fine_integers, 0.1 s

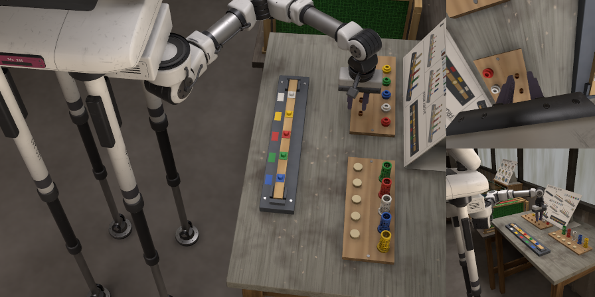R 732 100 953, 0 0 -100, -100 -1 0, 27. Base. Camera 683 -1177 2352, -16 60 -78, 98 18 -7
73157,10029,95258,22295,-22097,-24,2716,0,0,0

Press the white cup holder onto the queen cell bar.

75374,11233,95158,18121,-25635,-31,2716,1,3,0
